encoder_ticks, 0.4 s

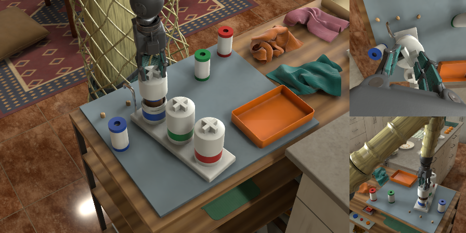R joints 146 42 -13 114 -54 -31 -127, 573 -548 1029, 0 0 -100, 65 76 0, 44. Torso joints 818. Camera 1242 -1319 1940, -41 53 -74, 81 59 -2
3714,2526,1895,3343,1432,1700,601,44,818

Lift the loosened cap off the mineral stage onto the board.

3709,2446,1886,3370,1530,1738,804,33,818
